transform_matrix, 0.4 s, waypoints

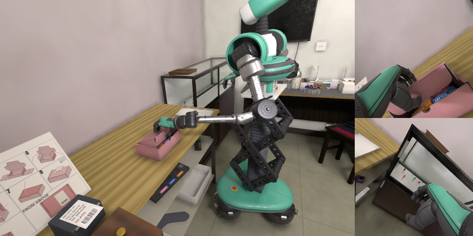R 352 -313 114, 10 1 -100, 99 13 10, 40, tips 15 19 124, 21 74 125, 4 74 125, -13 74 122, -27 77 109. L 322 560 107, 52 7 -85, -84 -13 -53, 41, tips 14 -18 124, 21 -74 125, 4 -74 125, -13 -71 122, -27 -71 110. Base. Camera -314 1124 563, 61 -67 -41, -76 -64 -10
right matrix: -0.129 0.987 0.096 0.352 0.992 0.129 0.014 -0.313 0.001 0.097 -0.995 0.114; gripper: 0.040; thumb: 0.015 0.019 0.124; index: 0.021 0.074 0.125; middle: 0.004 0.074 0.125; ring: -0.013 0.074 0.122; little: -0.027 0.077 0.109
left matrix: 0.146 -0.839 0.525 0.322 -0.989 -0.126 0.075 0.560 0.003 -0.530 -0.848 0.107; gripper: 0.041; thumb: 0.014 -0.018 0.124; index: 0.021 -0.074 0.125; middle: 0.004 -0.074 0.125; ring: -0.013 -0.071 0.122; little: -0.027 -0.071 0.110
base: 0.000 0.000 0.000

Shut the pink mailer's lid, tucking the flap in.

right matrix: -0.129 0.987 0.096 0.352 0.992 0.129 0.013 -0.313 0.001 0.097 -0.995 0.114
left matrix: 0.150 -0.926 0.347 0.306 -0.989 -0.141 0.052 0.562 0.001 -0.351 -0.936 0.101; gripper: 0.045; thumb: 0.014 -0.016 0.124; index: 0.021 -0.075 0.125; middle: 0.004 -0.075 0.125; ring: -0.013 -0.073 0.122; little: -0.027 -0.073 0.110
